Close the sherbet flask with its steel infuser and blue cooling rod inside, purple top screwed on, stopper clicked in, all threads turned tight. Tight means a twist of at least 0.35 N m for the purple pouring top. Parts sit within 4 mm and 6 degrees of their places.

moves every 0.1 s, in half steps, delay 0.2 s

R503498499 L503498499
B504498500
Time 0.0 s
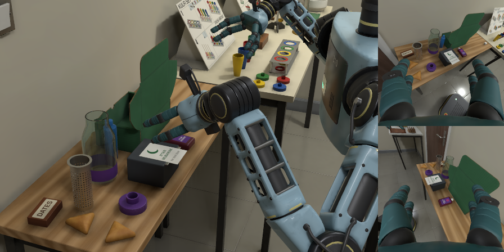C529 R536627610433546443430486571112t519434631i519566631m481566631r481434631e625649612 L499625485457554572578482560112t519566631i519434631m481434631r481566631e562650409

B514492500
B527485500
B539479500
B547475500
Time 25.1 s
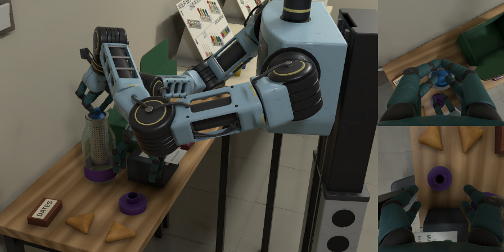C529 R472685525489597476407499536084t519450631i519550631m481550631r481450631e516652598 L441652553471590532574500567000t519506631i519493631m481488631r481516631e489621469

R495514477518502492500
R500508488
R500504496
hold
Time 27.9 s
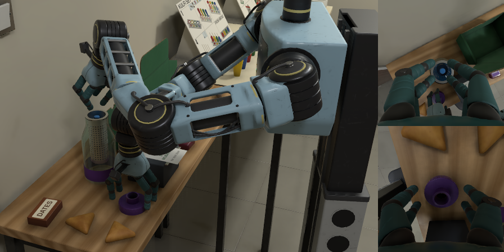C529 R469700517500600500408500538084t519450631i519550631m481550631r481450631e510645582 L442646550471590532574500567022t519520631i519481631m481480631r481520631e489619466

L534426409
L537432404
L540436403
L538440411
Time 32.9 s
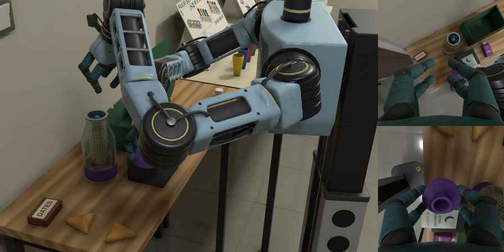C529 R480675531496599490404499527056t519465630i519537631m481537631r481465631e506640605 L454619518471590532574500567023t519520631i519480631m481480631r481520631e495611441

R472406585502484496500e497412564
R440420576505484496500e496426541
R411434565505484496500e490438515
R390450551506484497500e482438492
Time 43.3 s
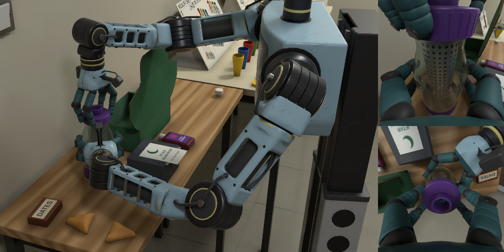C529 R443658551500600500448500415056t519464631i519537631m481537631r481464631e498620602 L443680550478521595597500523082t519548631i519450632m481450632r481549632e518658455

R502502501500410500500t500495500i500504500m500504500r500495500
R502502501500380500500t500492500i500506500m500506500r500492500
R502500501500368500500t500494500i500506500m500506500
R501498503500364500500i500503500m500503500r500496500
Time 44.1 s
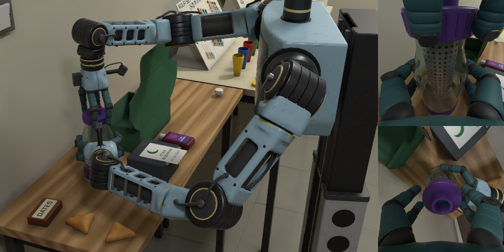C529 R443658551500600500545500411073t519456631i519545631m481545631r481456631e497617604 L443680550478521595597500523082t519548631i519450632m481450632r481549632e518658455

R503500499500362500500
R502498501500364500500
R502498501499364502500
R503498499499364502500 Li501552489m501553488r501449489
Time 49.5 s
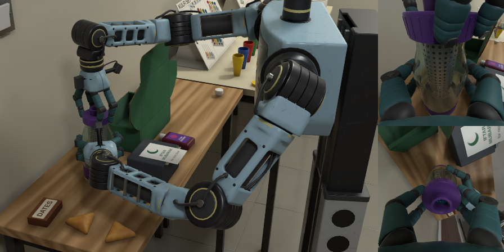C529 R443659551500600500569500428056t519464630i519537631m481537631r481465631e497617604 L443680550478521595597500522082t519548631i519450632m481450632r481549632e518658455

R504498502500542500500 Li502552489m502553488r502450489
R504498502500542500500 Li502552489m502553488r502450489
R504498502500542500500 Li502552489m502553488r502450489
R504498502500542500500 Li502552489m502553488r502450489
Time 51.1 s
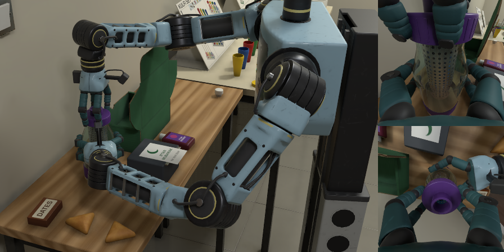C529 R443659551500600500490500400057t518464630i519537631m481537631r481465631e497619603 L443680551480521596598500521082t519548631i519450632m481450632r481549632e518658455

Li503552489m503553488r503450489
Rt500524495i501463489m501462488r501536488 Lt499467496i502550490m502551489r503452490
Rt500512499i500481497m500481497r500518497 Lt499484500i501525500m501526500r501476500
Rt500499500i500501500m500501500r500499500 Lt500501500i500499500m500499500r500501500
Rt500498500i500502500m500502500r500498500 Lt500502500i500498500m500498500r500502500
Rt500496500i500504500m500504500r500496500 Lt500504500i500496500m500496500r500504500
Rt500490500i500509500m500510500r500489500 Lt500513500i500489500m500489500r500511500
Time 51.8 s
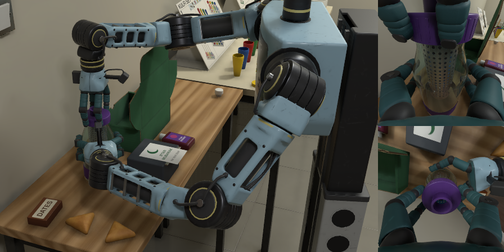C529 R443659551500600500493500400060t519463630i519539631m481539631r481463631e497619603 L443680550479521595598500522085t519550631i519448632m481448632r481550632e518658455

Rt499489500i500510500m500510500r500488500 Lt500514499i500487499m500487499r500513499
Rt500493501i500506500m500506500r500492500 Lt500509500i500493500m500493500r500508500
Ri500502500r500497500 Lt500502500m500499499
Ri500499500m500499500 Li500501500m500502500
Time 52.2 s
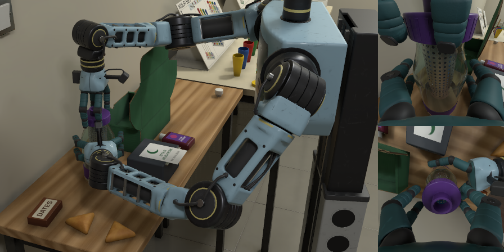C529 R443659551500600500493500400078t519453630i519547631m481547631r481454631e497619603 L443680550479521595598500522109t519563631i519438631m481437631r481561631e518658455

Rt500501500 Lt500499500
Lt500499500r500500499
R503498499 L503498499
R503486499500498500500 L506498489502496501500
R504472500501494498500 L510494474504492502500
R510446499499490497500e492466498 L516486450508486502500
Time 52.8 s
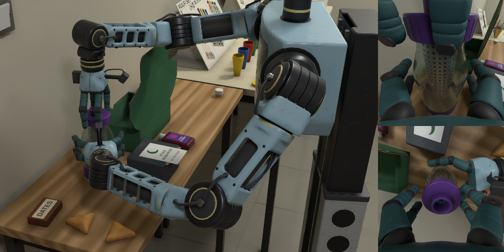C529 R443659551500600500493500400078t519453631i519547631m481547631r481453631e497619603 L443680550479521595598500522108t519562631i519438631m481438631r481562631e518658455

R518420496498486495500e488438500 L526472428511482504500
R530396496499480493500e492416510 L537454413514478503500
R544382495500476491500e496398511 L548432405513480505500e552500447
R564384501501474489500e504396523 L562420413511486504500e574476406
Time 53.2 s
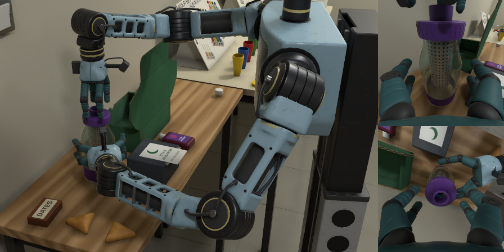C529 R444650550502600500499500400078t519453631i519547631m481547631r481453631e496614603 L446678542470517594595500530108t519562631i519438631m481438631r481562631e524659448

R585394508501472489500e513400535 L578418429
R602418522502472488500e526414556 L597434448502502501500
R614442538501472485500e538420571 L613460469496512498500
R619472557501472485500e548434583 L617490478490518497500
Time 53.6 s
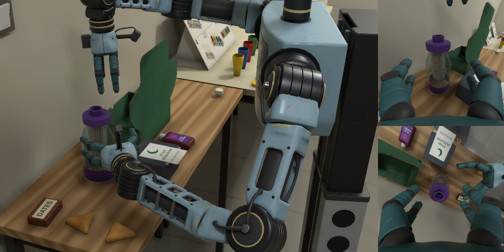C529 R455631550506600501514500401078t519453631i519547631m481547631r481453631e497598607 L456665528462512592593500538108t519562631i519438631m481438631r481562631e537656433

R618498572502472483500e558444589 L611512481489524496500e552468460
R613520585504470484500e562468591 L591522484489524496500e545482477
R605536595504470484500e562494591 L566518484490520497500e531488485
R595546600504470484500 L541512488494514499500
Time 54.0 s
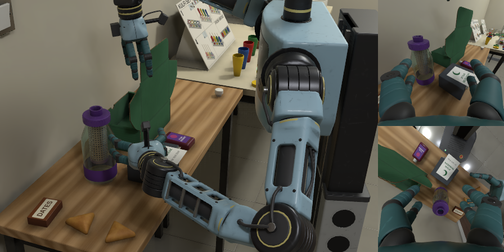C529 R474627560512599504530500405078t519453631i519547631m481547631r481453631e504586621 L475664523471517594596500529108t519562631i519438631m481438631r481562631e546647421

R588554606506470485500
R580560608508468486500 L510502499498504499500
R573564611509468484500
R568566613509468484500
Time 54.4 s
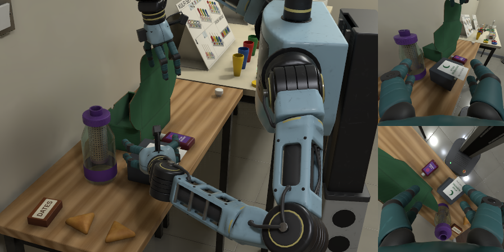C529 R487633574517598508544500410078t519453631i519547631m481547631r481453631e514587636 L481666522478521595597500522108t519562631i519438631m481438631r481562631e550645419

R565566614510468485500
R563568614509468487500
R560568615511466488500
R556568618511466488500
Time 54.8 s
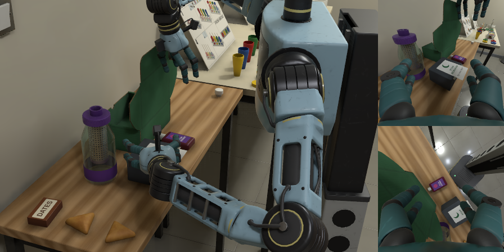C529 R499645596523596517562500421078t519453631i519547631m481547631r481453631e527594649 L482666522479521595598500522108t519562631i519438631m481438631r481562631e550645419

R553568618513466489500
R551568619515466490500
R551568619515464490500
R550568621515464490500
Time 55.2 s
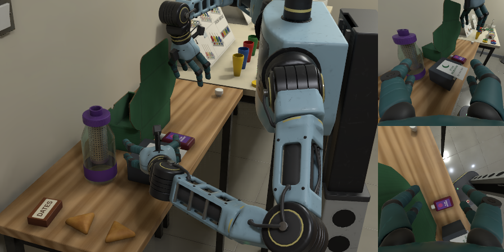C529 R508657615524593527575499434078t519453631i519547631m481547631r481453631e543600657 L482666522479521595598500522108t519562631i519438631m481438631r481562631e550645419

R550566621516464491500
R549566623518464492500
R547564622518464492500
R549564623517462494500e596502487
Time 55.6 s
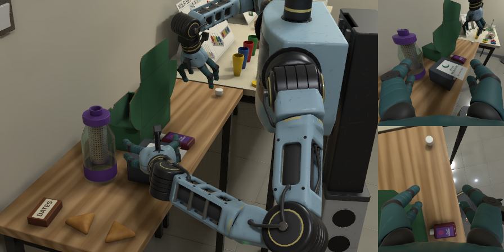C529 R515668636523589538587499450078t519453631i519547631m481547631r481453631e560605660 L482666522479521595598500522108t519562631i519438631m481438631r481562631e550645419

R549562623519462494500e594500483
R552560625521462495500
R555556624520460497500
R556550618520462497500
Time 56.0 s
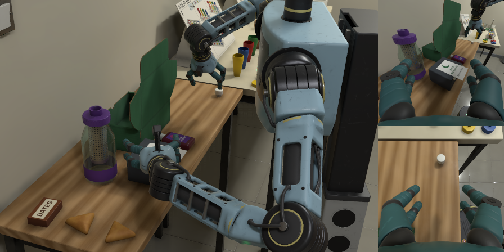C529 R522679656517585550595499469078t519453631i519547631m481547631r481453631e576606659 L482666522479521595598500522108t519562631i519438631m481438631r481562631e550645419

R554542605517464498500
R548532583514472499500 L501500498
R535520560512480500500e534492484
R523512538507486499500
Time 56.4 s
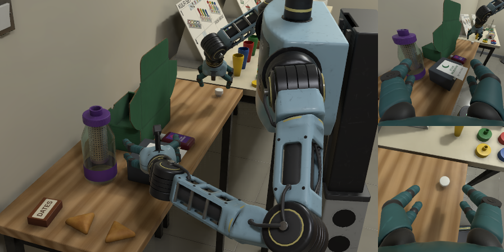C529 R529687676507579561599500489078t519453631i519547631m481547631r481453631e588603655 L482666522479521595598500522108t519562631i519438631m481438631r481562631e550645419

hold
R507502508
hold
hold
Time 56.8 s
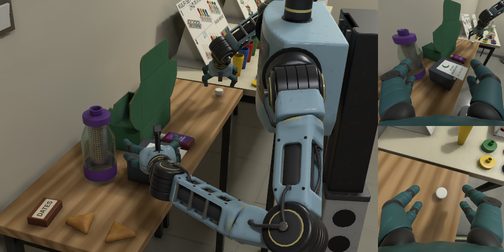C529 R532689682503577564600500496078t519453631i519547631m481547631r481453631e592602653 L482666522479521595598500522108t519562631i519438631m481438631r481562631e550645419

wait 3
R501498498
L500500496
R500498496
hold
hold
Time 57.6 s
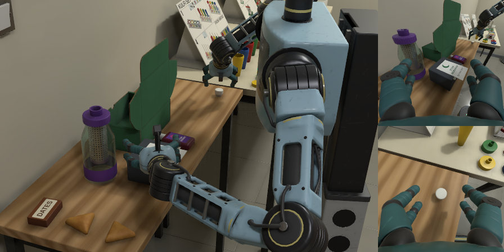C529 R533689683502577564600500497078t519453631i519547631m481547631r481453631e593602653 L482666522479521595598500522108t519562631i519438631m481438631r481562631e550645419

L501500498
hold
Rt500501500i500499500m500499500r500501500
R501502503t500505500i500495500m500495500r500505500
R502508508
R504518518t500505500i500495500m500495500r500505500
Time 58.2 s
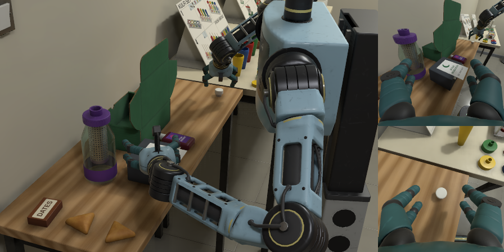C529 R533689682502577564600500497077t519453631i519547631m481547631r481453631e592602653 L481666521479521595598500522108t519562631i519438631m481438631r481562631e550645419

R503528527t500504500i500495500m500495500r500505500
R502534533t500504500i500493500m500494500r500506500
R502534533t500514498i500478497m500478497r500522497
R503528527t500506500i500492500m500492500r500508500
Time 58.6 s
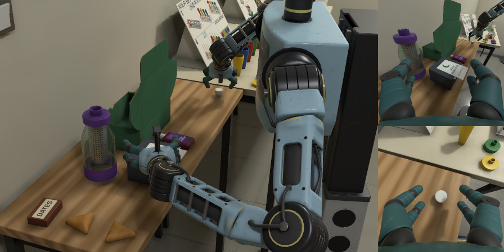C529 R533693685502577564600500497065t519459631i519541631m481541631r481459631e591602654 L481666521479521595598500522108t519562631i519438631m481438631r481562631e550645419

R502520517t500498500i500503500m500503500r500497500
R501510510r500490501
hold
Ri500504500
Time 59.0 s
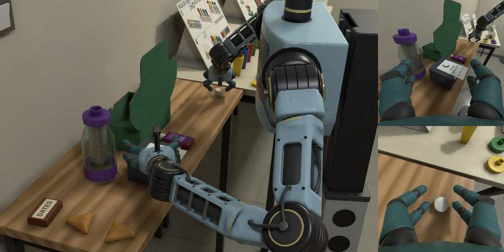C529 R533697690502577564600499497048t519466631i519531631m481531631r481469631e588603655 L481666522479521595598500522108t519562631i519438631m481438631r481562631e550645419

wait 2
Rm500490500r500510500
Rm500489501r500512501
Rm500481497r500519497
Rm500481496r500519496
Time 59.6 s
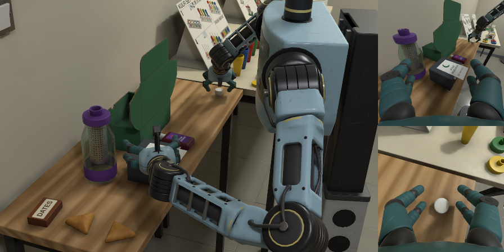C529 R533698691502577564600500497061t519461631i519538631m481539631r481461631e587603656 L481666522479521595598500522108t519562631i519438631m481438631r481562631e550645419

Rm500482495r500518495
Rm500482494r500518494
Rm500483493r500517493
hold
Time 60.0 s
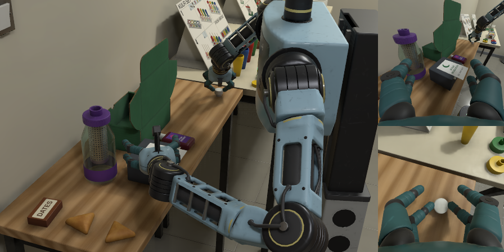C529 R533698691502577564600500497061t519461631i519539631m481521629r481479630e587603656 L481666522479521595598500522108t519562631i519438631m481438631r481562631e550645419

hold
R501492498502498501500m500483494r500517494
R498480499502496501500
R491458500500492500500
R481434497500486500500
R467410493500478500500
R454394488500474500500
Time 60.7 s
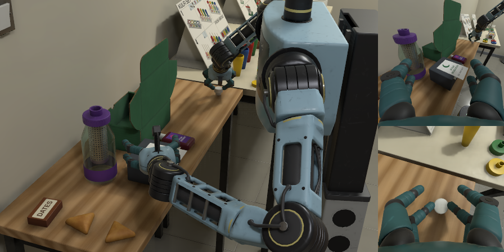C529 R532695691501576565600500499061t519461631i519539631m481520629r481480629e589602655 L481666522479521595598500522108t519562631i519438631m481438631r481562631e550645419

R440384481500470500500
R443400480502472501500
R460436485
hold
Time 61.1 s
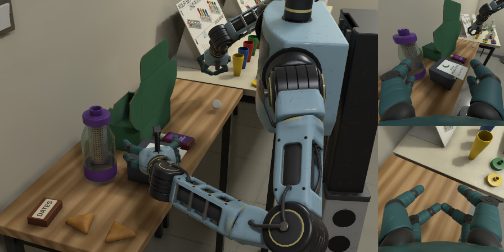C529 R527682689494577564600500510061t519461631i519539631m481507625r481494625e595598652 L481666522479521595598500522108t519562631i519438631m481438631r481562631e550645419

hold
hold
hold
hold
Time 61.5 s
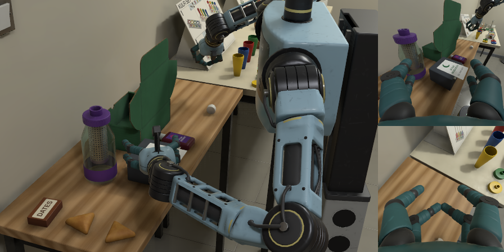C529 R520671687487576563598500520061t519461631i519539631m481507625r481494625e596597651 L481666521479521595598500522108t519562631i519438631m481438631r481562631e550645419

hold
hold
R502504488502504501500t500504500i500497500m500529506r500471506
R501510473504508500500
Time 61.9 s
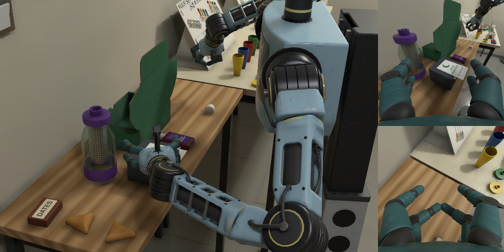C529 R520671687487576563598500520061t519461631i519539631m481507625r481494625e596597651 L481666521479521595598500522108t519562631i519438631m481438631r481562631e550645419

R500522445509516500500i500497500m500526505r500474505
R497532418513522501500t500501500
R497542393518530501500
R495548376521536500500
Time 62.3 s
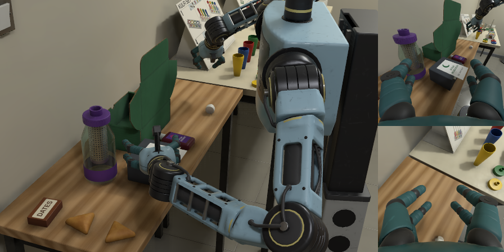C529 R520673683489575565599500516055t519465631i519536631m481531631r481470631e594598652 L481666522479521595598500522108t519562631i519438631m481438631r481562631e550645419

R498554367523540499500
R501558366524540497500
R504556377524536497500
R504552393521532495500e333570476
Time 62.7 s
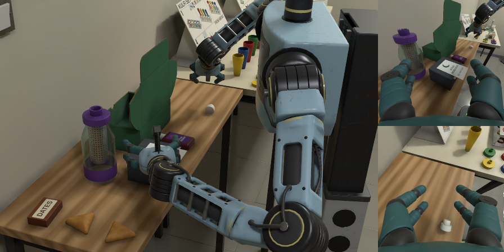C529 R520681665502568574600500497054t519465631i519536631m481535631r481465631e574604659 L481666521479521595598500522108t519562631i519438631m481438631r481562631e550645419

R505542421515524497500e375554470
R505530446508518498500
R503518470505510498500
R504510484501506498500
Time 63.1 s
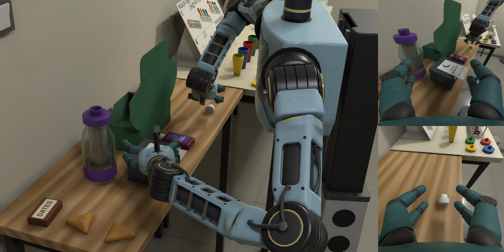C529 R521690647517558580598500479054t519465631i519536631m481535631r481465631e546616657 L481666521479521595598500522108t519562631i519438631m481438631r481562631e550645419

hold
hold
hold
R503504504503500499500
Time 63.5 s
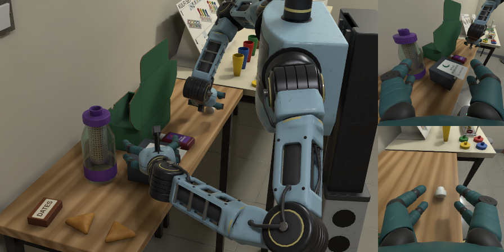C529 R522692643521556580597500474054t519465631i519536631m481535631r481465631e541618654 L481666521479521595598500522108t519562631i519438631m481438631r481562631e550645419

R504510509505500498500
R506520519511500497500
R508528527515500497500
R510532531516500495500
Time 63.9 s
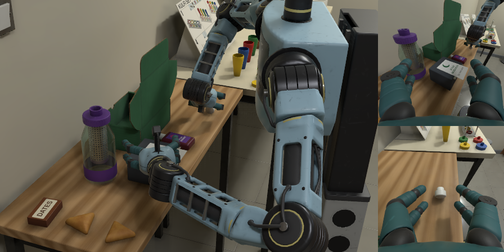C529 R522693644522554581597500474054t519465631i519536631m481535631r481465631e540619654 L481666521479521595598500522108t519562631i519438631m481438631r481562631e550645419

R510530531516500495500
R510522524513500498500
R506514517
hold
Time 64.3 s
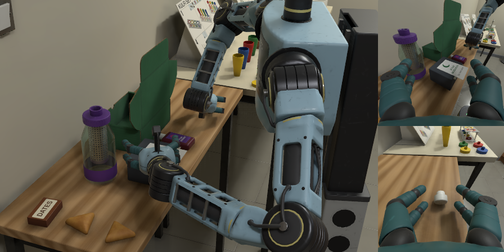C529 R523698649523546586597500474054t519465631i519536631m481535631r481465631e538622652 L481666521479521595598500522108t519562631i519438631m481438631r481562631e550645419

R503502504
R503500499500500500500
R503500499
hold
hold
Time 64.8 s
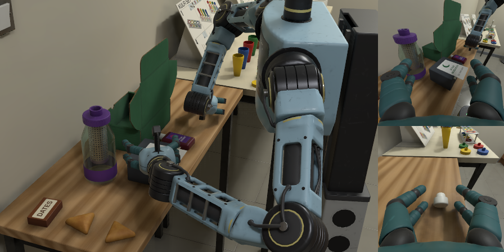C529 R524699651523544587597500474054t519465631i519536631m481535631r481465631e538623652 L481666521479521595598500522108t519562631i519438631m481438631r481562631e550645419

R501500503
hold
R501498503
hold
R502498501
hold
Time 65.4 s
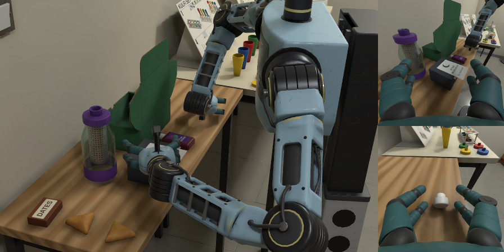C529 R523699651524544587597500474054t519465631i519536631m481535631r481465631e538623652 L481666521479521595598500522108t519562631i519438631m481438631r481562631e550645419

hold
Rm500488500r500513500
Rm500485499r500516499
Rm500481496r500519496
Rm500482495r500518495
Rm500482494r500518494
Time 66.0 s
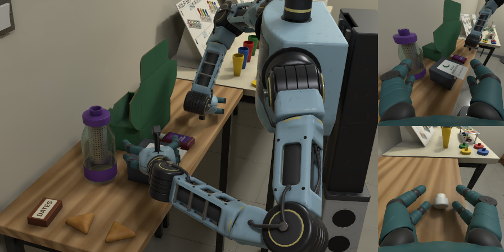C529 R524699652523544587597500474054t519465631i519536631m481528631r481473631e538623652 L481666521479521595598500522108t519562631i519438631m481438631r481562631e550645419

Rm500483493r500517493
hold
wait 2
R501494498497500501500m500483494
R499486493495502502500
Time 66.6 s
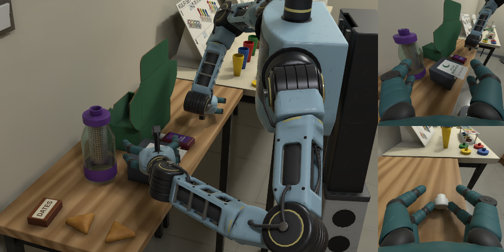C529 R524699652523544587597500474054t519465631i519536631m481520629r481480629e538623652 L481666521479521595598500522108t519562631i519438631m481438631r481562631e550645419

R494468481489506503500
R488452468483510506500
R481438448475516509500
R476428432468520512500e503458511
